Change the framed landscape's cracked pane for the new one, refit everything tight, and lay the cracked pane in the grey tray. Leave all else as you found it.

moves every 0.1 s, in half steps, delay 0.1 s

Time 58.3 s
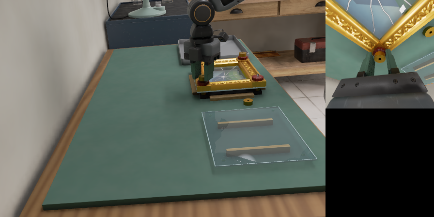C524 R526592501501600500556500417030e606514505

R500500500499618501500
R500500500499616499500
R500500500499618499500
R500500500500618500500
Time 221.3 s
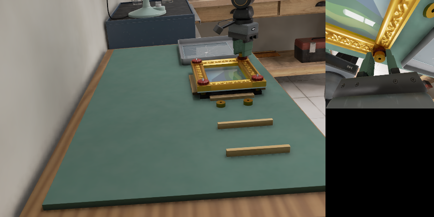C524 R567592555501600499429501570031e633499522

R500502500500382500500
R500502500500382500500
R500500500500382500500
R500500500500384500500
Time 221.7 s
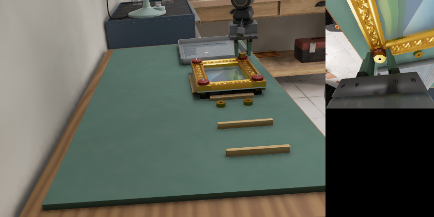C524 R567592555501600499401501488031e632499522

R500500500501382501500
R500500500501384501500
R500500500500384500500
R500500500500392500468
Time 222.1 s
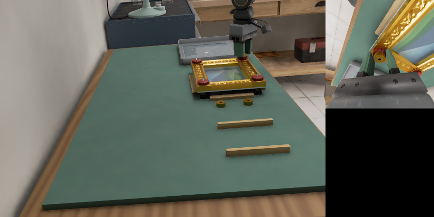C524 R567592555500600499447499415031e633499522

R500500500500430500500
hold
hold
R500500500500500500500
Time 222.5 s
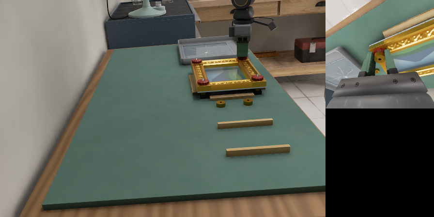C524 R567592555500600499475499403026e633499522

hold
R500500500500508500500
R500500500500550500500
R500500500500594500500
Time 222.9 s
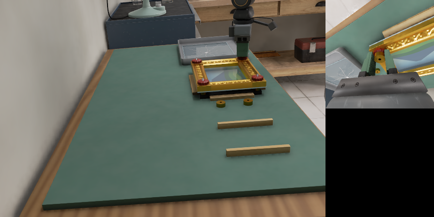C524 R567592555500600499460499408025e633499522

R500500500500612500500
R500500500500616500500
R500500500500616500500
R500500500500616500500
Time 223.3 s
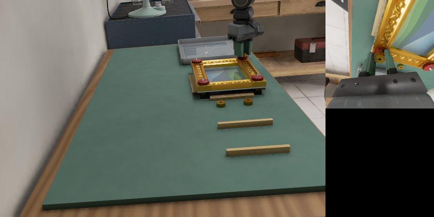C524 R567592555500600500404500471025e633499522

R500500500499616501500
R500500500499616501500
R500500500499616501500
R500500500499616501500
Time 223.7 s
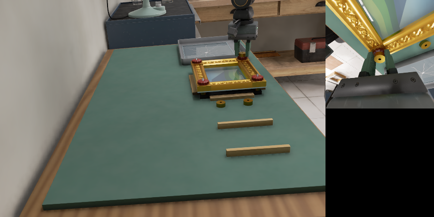C524 R567593555500600499423501564025e632499522

R500500500500616500500
R500500500500612500500
R500500500500572500500
hold
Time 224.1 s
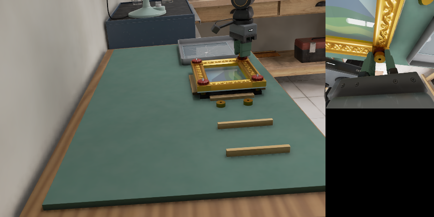C524 R567593555501600500474501597026e632499522

R500500500500506500500
hold
R500500500500502500518
hold
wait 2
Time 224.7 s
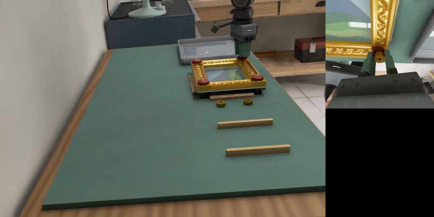C524 R567593555501600500476501597031e632499522

hold
hold
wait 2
R500494500
R500486500
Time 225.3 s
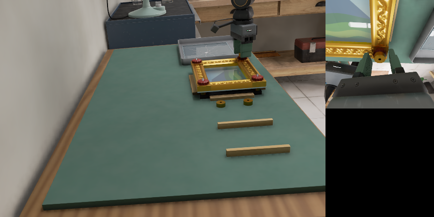C524 R567592555501600500477501597043e633499522

R499478501500492500500
R496476504500482500504
R490480506500458500500
R484488509500432500500
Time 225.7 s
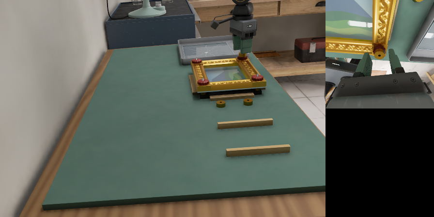C524 R566588555500600500467501594043e634499521

R479494513500412500500
R478498514500404500500
R475500514500400500500
R477502513500400500500
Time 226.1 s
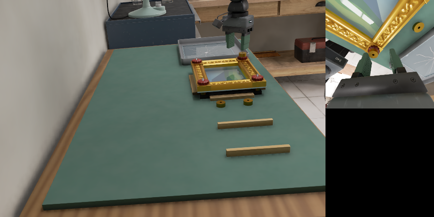C524 R562587558500600499415501553047e630501524

R477500513500398500500
R478500514500398500500
R475500514500400500500
R475500514500398500500
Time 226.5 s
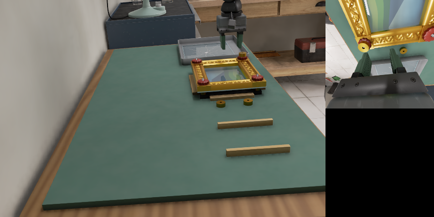C524 R556587561501600499402500478047e625503526

R477500513500400500500
R476500516501398501500
R476500516501400501500
R477500513500398500500
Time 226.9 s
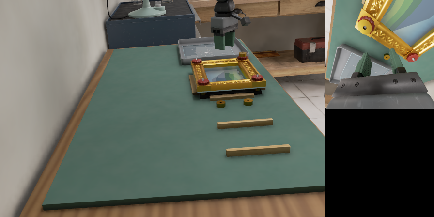C524 R551587564500600499445500417047e621506528

R477500513500398500500
R475500514500398500500
R475500514500398500500
R477500513501400501500
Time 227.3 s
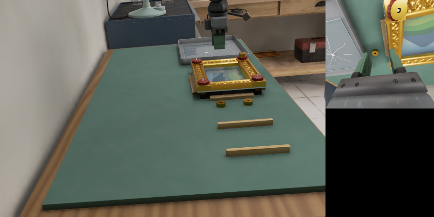C524 R546587567501600499519499402047e616510531

R477500513501398501500
R478500514500398500500
R476502516500400500500
R477502513500404500500
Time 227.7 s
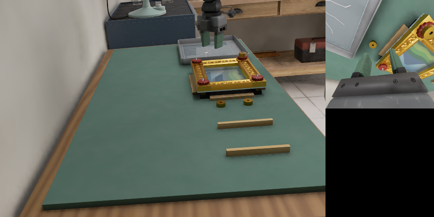C524 R540587570501600499583499444047e612514533

R480516510501418501500
R484532509501436501500
R491548505500462500500
R497556503500484500500
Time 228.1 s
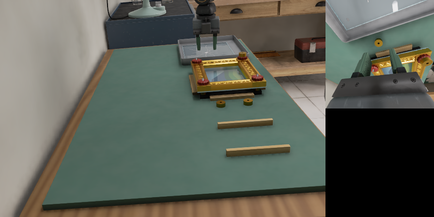C524 R536592572500600499600500496047e608518535

R500546500
R500526500
R500510500
hold
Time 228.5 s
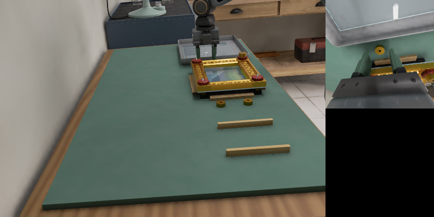C524 R536600572500600499600500500047e607520536

hold
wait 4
R500508500
R501518501500500500486
R501526501
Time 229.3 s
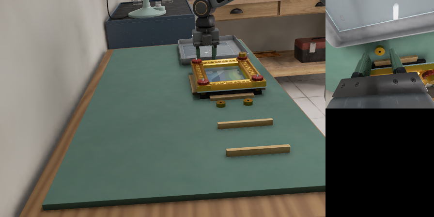C524 R536602573500600499600500500047e606521536

R501526501
R500522500
R500514500
R500506500
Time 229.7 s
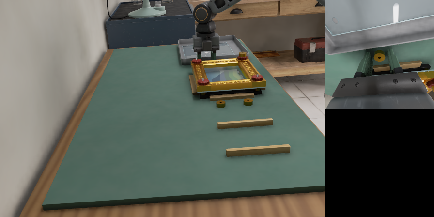C524 R536607573500600499600500500033e605522537

hold
R500500500500500500466
hold
hold
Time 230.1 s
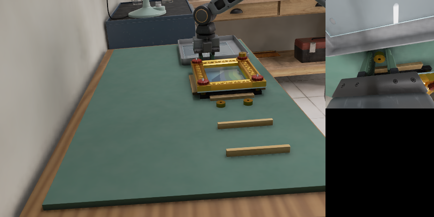C524 R536607573500600499600500500026e605522537

hold
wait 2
R500486500
R500468500
R500444500
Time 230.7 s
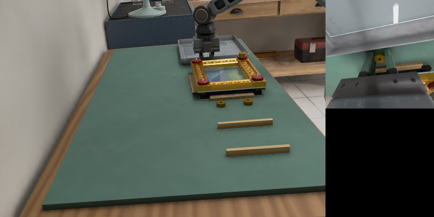C524 R536605573500600499600500500026e606521537

R499428499500496500500
R494426490500482500500
R487436477500464500500
R477458462500440500500
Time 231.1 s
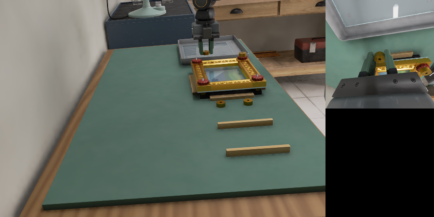C524 R535590571500600499600500510026e609517534

R468474449500418500500
R465484443500410500500
R468490446500414500500
R473494457500432500500
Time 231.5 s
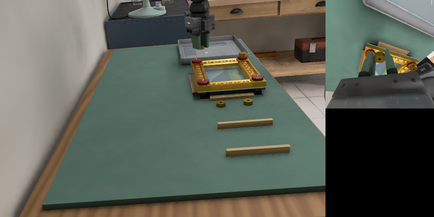C524 R529585560501600499576500565026e606518529

R482500471500454500500
R491504487499476501500
R497504497
hold
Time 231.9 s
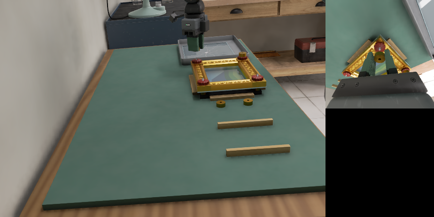C524 R525585555500600499553501585026e604519528

hold
hold
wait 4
R500508500
R501516499
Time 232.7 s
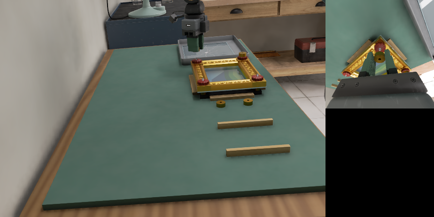C524 R525586555500600499554501584026e604519528

R501524499
R500524500
R500520500
R500514500
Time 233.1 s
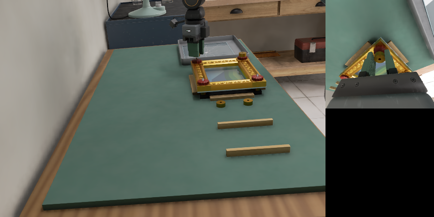C524 R526590555500600499554501584026e604520528

R500510500
R500506500
hold
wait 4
R500502500501548499500
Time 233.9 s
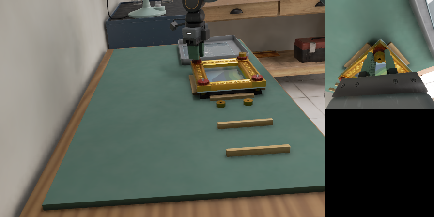C524 R526592555500600499554501584026e603520528

R500502500501598499500
R500502500500616500500
R500502500500620500500
R500502500499618499500
